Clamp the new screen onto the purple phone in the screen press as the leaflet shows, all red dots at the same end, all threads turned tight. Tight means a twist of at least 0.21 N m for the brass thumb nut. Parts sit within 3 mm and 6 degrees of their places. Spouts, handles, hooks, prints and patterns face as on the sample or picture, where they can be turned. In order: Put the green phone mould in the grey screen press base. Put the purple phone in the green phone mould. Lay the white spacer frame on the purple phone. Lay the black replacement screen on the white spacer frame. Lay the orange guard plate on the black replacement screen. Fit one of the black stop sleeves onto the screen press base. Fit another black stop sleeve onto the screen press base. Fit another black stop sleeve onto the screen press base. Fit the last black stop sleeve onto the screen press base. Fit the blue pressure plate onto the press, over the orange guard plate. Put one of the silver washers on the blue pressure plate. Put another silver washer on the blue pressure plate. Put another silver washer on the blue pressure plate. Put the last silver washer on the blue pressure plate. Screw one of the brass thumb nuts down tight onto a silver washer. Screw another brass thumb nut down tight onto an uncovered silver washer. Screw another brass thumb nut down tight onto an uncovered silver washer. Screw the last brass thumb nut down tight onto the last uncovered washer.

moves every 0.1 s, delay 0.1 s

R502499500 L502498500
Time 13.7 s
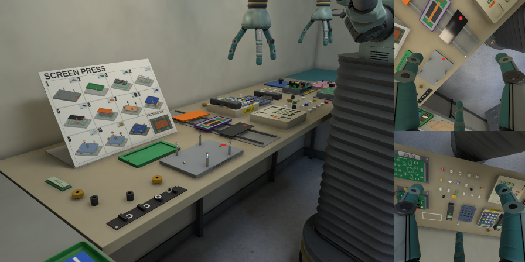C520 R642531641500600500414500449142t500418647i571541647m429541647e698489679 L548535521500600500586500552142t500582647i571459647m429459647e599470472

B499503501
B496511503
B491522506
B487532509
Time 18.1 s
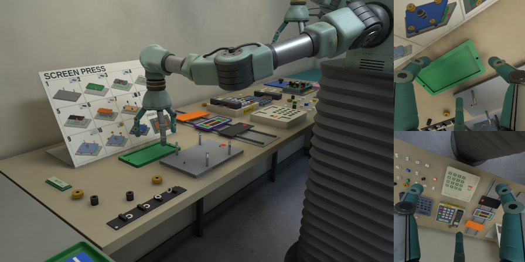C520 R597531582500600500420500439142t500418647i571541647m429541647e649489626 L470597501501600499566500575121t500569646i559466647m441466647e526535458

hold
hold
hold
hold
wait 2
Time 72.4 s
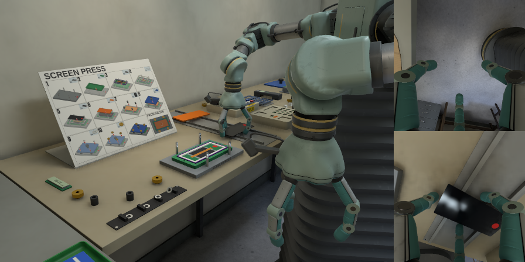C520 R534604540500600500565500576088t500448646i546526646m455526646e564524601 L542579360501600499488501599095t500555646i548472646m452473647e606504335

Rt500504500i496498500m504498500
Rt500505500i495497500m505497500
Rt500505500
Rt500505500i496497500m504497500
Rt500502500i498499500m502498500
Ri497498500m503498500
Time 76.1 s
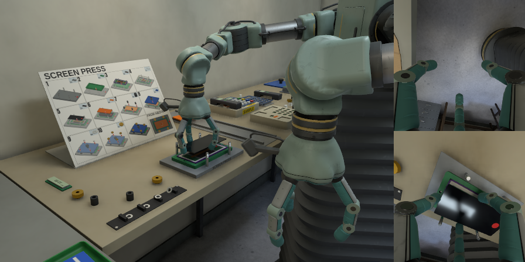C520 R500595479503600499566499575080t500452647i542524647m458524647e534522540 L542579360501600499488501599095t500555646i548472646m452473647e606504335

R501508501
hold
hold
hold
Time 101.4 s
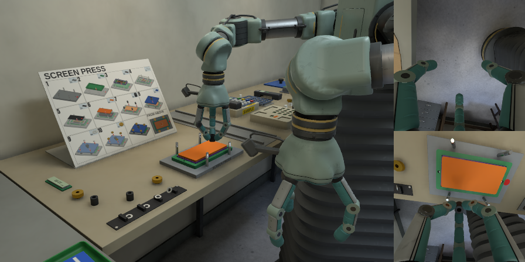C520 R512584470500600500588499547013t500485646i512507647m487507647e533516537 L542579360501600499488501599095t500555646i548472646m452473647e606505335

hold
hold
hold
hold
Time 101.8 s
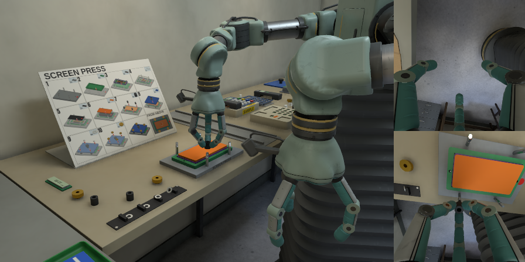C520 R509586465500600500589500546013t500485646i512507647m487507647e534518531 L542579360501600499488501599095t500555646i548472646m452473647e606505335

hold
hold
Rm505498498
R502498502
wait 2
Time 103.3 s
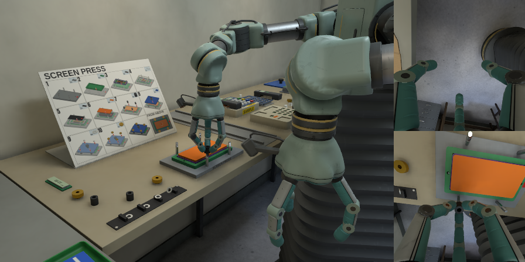C520 R509590466500600500589500546013t500485646i512507647m487507647e534520532 L542579360501600499488501599095t500555646i548472646m452473647e606505335

hold
hold
hold
R501507501
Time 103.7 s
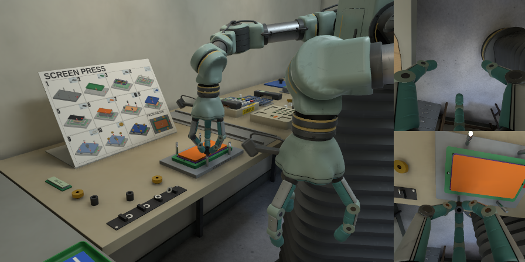C520 R509591466500600500589500546013t500485646i512507647m487507647e534521532 L542579360501600499488501599095t500555646i548472646m452473647e606505335

R501516501
R501523501
R501524501
R501517501
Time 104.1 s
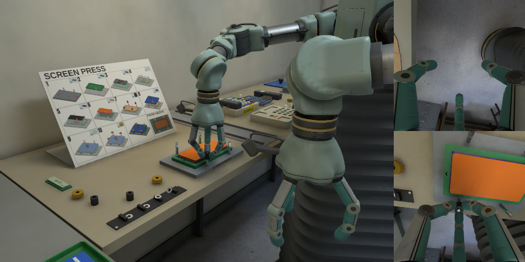C520 R509597466500600500589500546013t500485646i512507647m487507647e534524531 L542579360501600499488501599095t500555646i548472646m452473647e606505335

hold
hold
hold
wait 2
Rt500502499i497498498m503499499 Lt500491500i492504500m507504500
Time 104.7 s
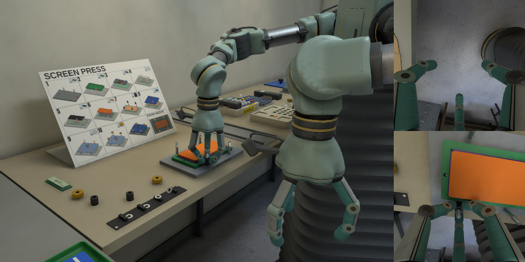C520 R509599466500600500589500546013t500485646i512507647m487507647e535526531 L542579360501600499488501599095t500555646i548472646m452473647e606505335

Rt500499500i500500501m501500500 Lt500488500i489506500m510506500
Rt500498500i501501500m499501500 Lt500488500i490506500m510506500
Rt500497500i503501500m498501500 Lt500489500i490506500m510506500
Rt500497500i504502500m497502500 Lt500489500i490506500m510506500
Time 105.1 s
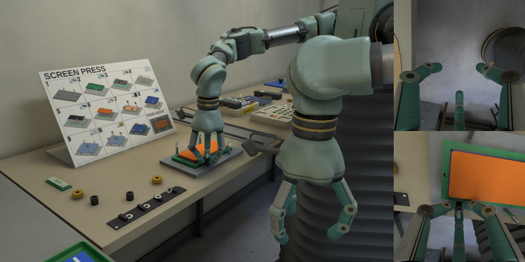C520 R509599466500600500589500546017t500482647i513508647m485508647e535526531 L542579360501600499488501599069t500541646i537479647m463479647e606505335

Rt500497500i504502500m496502500 Lt500488500i490506500m511506500
Rt500499500i503502500 Lt500488500i490506500m511506500
Ri503502500 Lt500489500i490506500m511506500
Lt500498499i497502499m503502499
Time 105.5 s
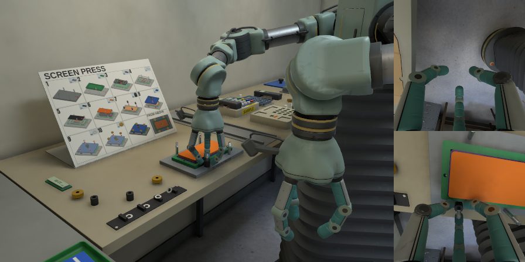C520 R509599466500600500589500546023t500480647i516509647m482510647e535526531 L542579360501600499488501599043t500528647i526485647m474485647e606505335

Ri501501500 Lt500495498i493504497m507504497
Lt500499500i499501500m501500500
Lt500497500i496502500m504502500
Ri499500500 Lt500495499i494504498m507504498
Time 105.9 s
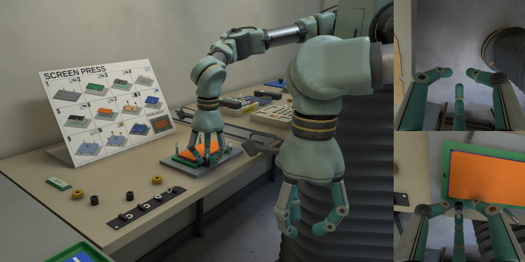C520 R509599466500600500589500546024t500480647i517510647m481510647e535526531 L542579360501600499488501599032t500524646i521488645m480488646e606505335

Lt500499501i499501501m501501501
Lt500500501i499500500m501501500
Lt500497499i496502499m504502499
R502492501i502501500 Lt500501500i501499501m498499501
R502481501m500500499
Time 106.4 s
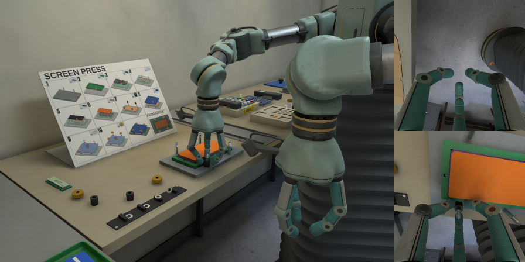C520 R509599466500600500589500546024t500480647i516510647m481510647e535526531 L542579360501600499488501599024t500521646i517490645m484490645e606505335

R503467505i501500500m501500499
R507455512 Lt500501501
R514456526t500499500
R523469543500498500500
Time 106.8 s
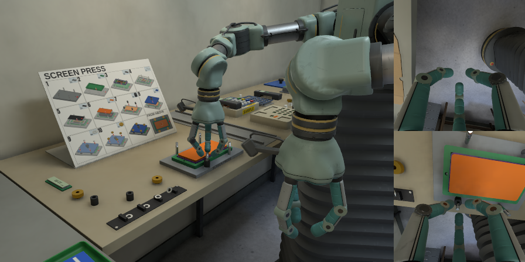C520 R510592467500600500589500546024t500480647i518510647m482510646e534521533 L542579360501600499488501599028t500523646i519489646m481489647e606505335

R530484556
R534493564500497499500
R535497566500497499500
R535499566500497499500e518502567
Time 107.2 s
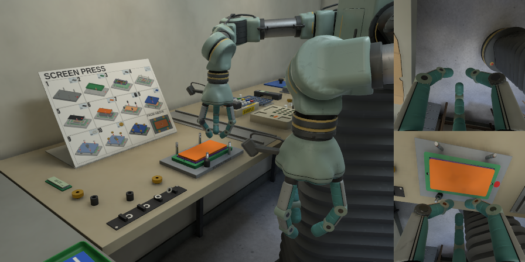C520 R519584484500600500588501548025t500479647i518510647m482510646e536515555 L542579360501600499488501599029t500523647i519489646m481489647e606505335

R536499566500497499500
R536500566500497499500
R536499567500497500500
R536500567500497500500
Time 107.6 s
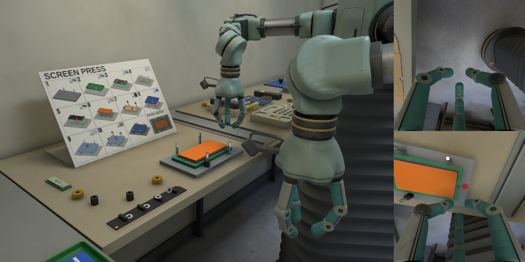C520 R528584502500600499586500551025t500479647i518510647m482510646e541515571 L542579360501600499488501599029t500523647i519489646m481489647e606504335

R536499567500497500500
R536499566500497500500
R536499566500497499500
R536499566501497499500
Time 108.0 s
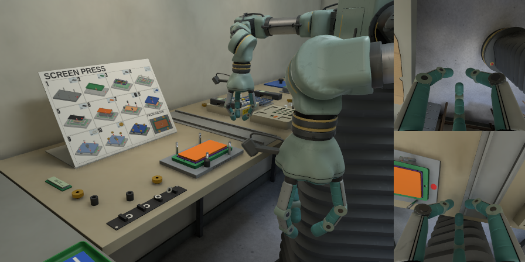C520 R541584526499600499584501554025t500479647i518510647m482510646e558514597 L542579360501600499488501599029t500523647i519489646m481489647e606505335

R536499566501497499500
R536499566501497500500
R535499566500497500500
R535499566500497500500
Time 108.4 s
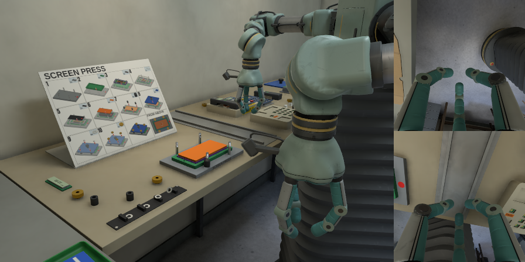C520 R552584546500600500583500556025t500479647i518510647m482510646e579512613 L542579360501600499488501599029t500523647i519489646m481489647e606505335

R535499566500497500500
R536500566500497500500
R536500566500497500500
R537500566500497500500
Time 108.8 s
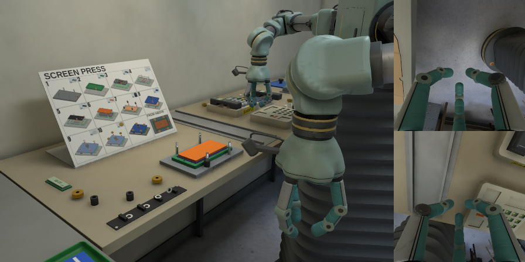C520 R561584565500600499581501559025t500479647i518510647m482510646e599511622 L542579360501600499488501599029t500523647i519489646m481489647e606505335

R538499565501497500500
R541499563501496500500
R544499560501495500500e585503493
R548499557500494500500e583503487
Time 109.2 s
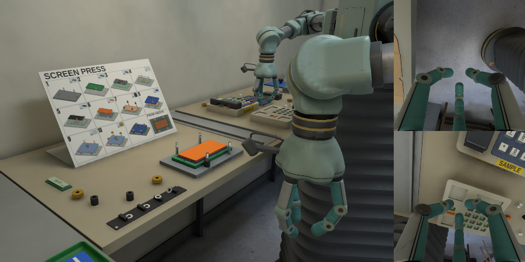C520 R574584587500600499578501562025t500479647i518510647m482510646e636511625 L542579360501600499488501599029t500523647i519489646m481489647e606505335

R551499554500494500500e579502482
R554500552500493499500e574497479
R555500551501493499500e569496475
R556499551501493500500
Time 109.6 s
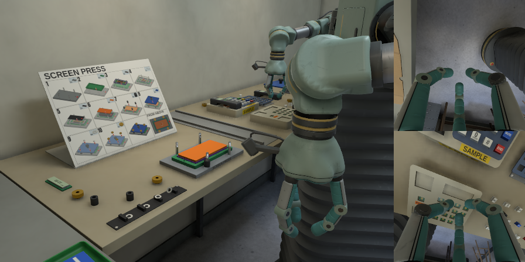C520 R590584604500600499574501567025t500479647i518510647m482510646e660511619 L542579360501600499488501599029t500523647i519489646m481489647e606505335

R555498551501493500500
R555499551500493500500
R553504549500493500500e536490477
R549513545500493500500e528496481
